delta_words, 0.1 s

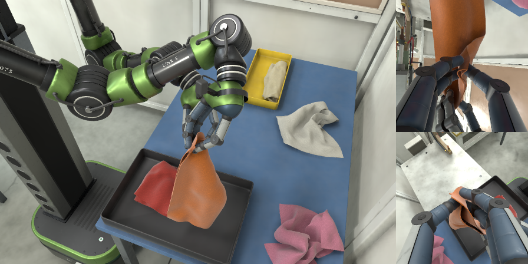R -6 519 416, -53 70 -48, -60 9 79, 0, tips 0 -8 145, 12 4 146, -12 5 148. L 8 592 479, 6 45 -89, 100 1 6, 0, tips 0 7 147, 12 -6 148, -12 -5 147. Base. Camera 892, 0 75 66, 100 0 0

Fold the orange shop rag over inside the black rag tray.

R left 5 down 1 near 4 tipaway 4 ccw 1 tipright 2t500523487i500483491m500480489 L left 2 up 7 away 2 tipaway 4 cw 3 tipleft 1t500473485i500521489m500520489 B500500500
